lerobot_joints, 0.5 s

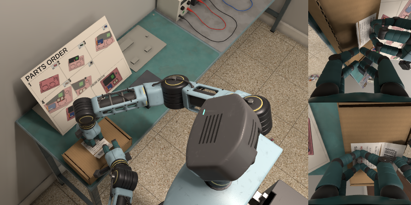R joints 62 4 -78 62 61 -85 -122, 508 8 79, 0 0 -100, -100 4 0, 0, tips 19 -4 130, 19 7 130, -19 7 130, -19 -4 130. L joints 5 26 -54 119 -8 -55 -131, 416 -14 94, 66 -42 -62, 64 -11 76, 0, tips 19 8 131, 19 -7 131, -19 -9 130, -19 7 130. Torso joints 772. Base. Camera 43 306 1247, 28 -43 -86, -77 -64 6
{"right_j1.pos": 62.4, "right_j2.pos": 4.2, "right_j3.pos": -77.8, "right_j4.pos": 61.9, "right_j5.pos": 60.9, "right_j6.pos": -85.2, "right_j7.pos": -121.5, "right_grip.pos": 0, "right_thumb_x.pos": 18.6, "right_thumb_y.pos": -3.6, "right_thumb_z.pos": 129.7, "right_index_x.pos": 18.6, "right_index_y.pos": 6.5, "right_index_z.pos": 130.1, "right_middle_x.pos": -18.6, "right_middle_y.pos": 6.5, "right_middle_z.pos": 129.9, "right_ring_x.pos": -18.6, "right_ring_y.pos": -3.6, "right_ring_z.pos": 129.6, "left_j1.pos": 4.9, "left_j2.pos": 26.0, "left_j3.pos": -54.5, "left_j4.pos": 119.3, "left_j5.pos": -7.6, "left_j6.pos": -54.8, "left_j7.pos": -131.3, "left_grip.pos": 0, "left_thumb_x.pos": 18.8, "left_thumb_y.pos": 8.0, "left_thumb_z.pos": 130.8, "left_index_x.pos": 18.6, "left_index_y.pos": -7.4, "left_index_z.pos": 130.7, "left_middle_x.pos": -18.6, "left_middle_y.pos": -9.1, "left_middle_z.pos": 130.5, "left_ring_x.pos": -18.6, "left_ring_y.pos": 7.3, "left_ring_z.pos": 130.5, "t1.pos": 772.1, "forward.pos": 0.0, "left.pos": 0.0, "turn_left.pos": 0.0}

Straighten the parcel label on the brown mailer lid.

{"right_j1.pos": 62.1, "right_j2.pos": 3.9, "right_j3.pos": -77.9, "right_j4.pos": 61.1, "right_j5.pos": 60.8, "right_j6.pos": -84.7, "right_j7.pos": -121.9, "right_grip.pos": 0, "right_thumb_x.pos": 18.6, "right_thumb_y.pos": 9.8, "right_thumb_z.pos": 122.2, "right_index_x.pos": 18.6, "right_index_y.pos": -16.5, "right_index_z.pos": 117.1, "right_middle_x.pos": -18.6, "right_middle_y.pos": -16.4, "right_middle_z.pos": 116.9, "right_ring_x.pos": -18.6, "right_ring_y.pos": 18.7, "right_ring_z.pos": 116.6, "left_j1.pos": 11.2, "left_j2.pos": 24.0, "left_j3.pos": -52.6, "left_j4.pos": 117.9, "left_j5.pos": 7.5, "left_j6.pos": -64.1, "left_j7.pos": -134.4, "left_grip.pos": 23, "left_thumb_x.pos": 18.8, "left_thumb_y.pos": 18.3, "left_thumb_z.pos": 131.0, "left_index_x.pos": 18.6, "left_index_y.pos": -24.2, "left_index_z.pos": 129.8, "left_middle_x.pos": -18.6, "left_middle_y.pos": -17.4, "left_middle_z.pos": 130.7, "left_ring_x.pos": -18.6, "left_ring_y.pos": 17.1, "left_ring_z.pos": 130.5, "t1.pos": 771.7, "forward.pos": 0.0, "left.pos": 0.0, "turn_left.pos": 0.0}
